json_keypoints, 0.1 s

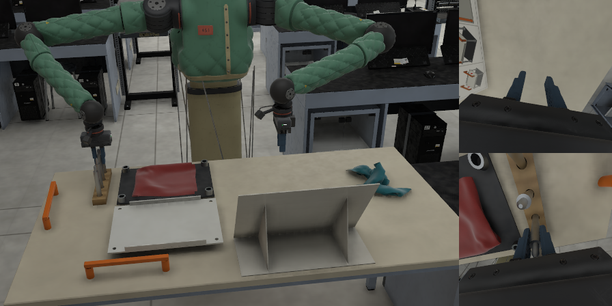R 524 -507 111, 0 0 -100, 0 -100 0, 17. L 734 173 227, 0 0 -100, -100 5 0, 38. Base. Camera 2310 -169 1029, -88 9 -46, 11 99 -2
{"right": {"points": [524.6, -507.4, 230.7, 524.1, -488.6, 110.7, 524.1, -526.0, 110.7]}, "left": {"points": [733.4, 173.0, 347.2, 705.0, 174.5, 227.1, 762.5, 171.7, 227.3]}, "base": [0.0, 0.0, 0.000]}

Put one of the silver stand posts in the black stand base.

{"right": {"points": [524.6, -507.0, 263.8, 524.0, -496.8, 143.8, 524.0, -516.8, 143.7]}, "left": {"points": [733.1, 173.3, 347.4, 704.6, 174.8, 227.3, 762.2, 172.0, 227.5]}, "base": [0.1, 0.0, 0.000]}
